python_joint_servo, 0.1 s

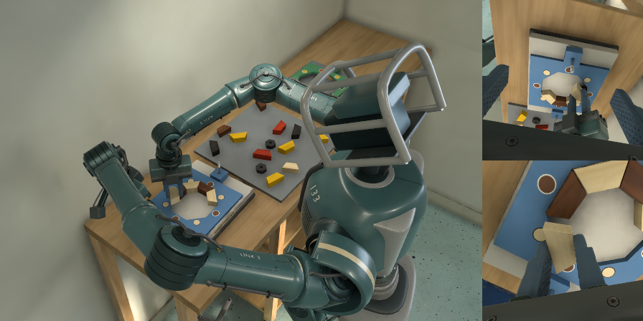R joints 101 10 -110 70 -73 77 112, 534 -33 99, -1 1 -100, -84 -55 0, 25. L joints 127 32 -126 80 -41 78 109, 510 157 255, -7 -28 -96, 97 -26 0, 110. Torso joints 405. Base. Camera 6 758 1139, 27 -66 -70, -93 -38 0
right.servo_j([1.755, 0.183, -1.924, 1.221, -1.272, 1.337, 1.959])
right.gripper.move(0.025)
left.servo_j([2.225, 0.550, -2.198, 1.389, -0.710, 1.361, 1.895])
left.gripper.move(0.110)
torso.move(0.405)
base.move(0.000, 0.000, 0.000)

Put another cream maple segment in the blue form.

right.servo_j([1.745, 0.186, -1.930, 1.227, -1.279, 1.324, 1.972])
right.gripper.move(0.000)
